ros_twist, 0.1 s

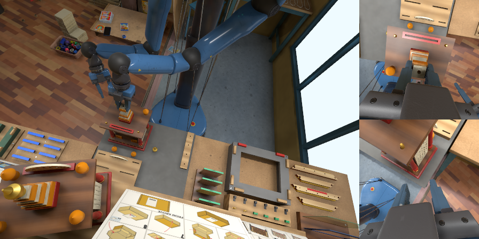R 407 -403 986, 44 37 -82, 64 -77 0, 44. L 521 -254 1108, 21 -1 -98, -3 -100 0, 29. Base. Camera 887 -8 1822, -47 1 -89, -22 97 13

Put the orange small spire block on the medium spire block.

right_twist: {linear: {x: 0.000, y: 0.000, z: 0.000}, angular: {x: 0.00, y: 0.00, z: 0.00}}
right_gripper: {position: 0.044}
left_twist: {linear: {x: -0.001, y: 0.000, z: -0.020}, angular: {x: 0.00, y: 0.00, z: 0.00}}
left_gripper: {position: 0.000}
cmd_vel: {linear: {x: 0.000, y: 0.000}, angular: {z: 0.00}}
